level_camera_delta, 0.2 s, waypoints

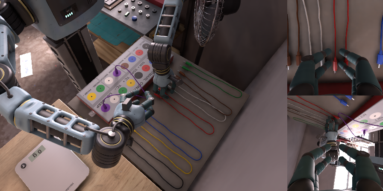R -28 531 287, 30 50 81, -95 16 26, 18, tips 19 -17 131, 19 17 131, -19 17 131, -19 -17 131. L 69 729 426, 15 98 -14, -68 0 -74, 17, tips 19 17 131, 19 -17 131, -19 -17 131, -19 17 131. Base. Camera 751, -3 87 49, 100 4 0

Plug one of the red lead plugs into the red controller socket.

R500500500500500500499t500500500i500500500m500500500r500501500 L496506505500500500500t500500500i500500500m500500500r500500500 B500500500
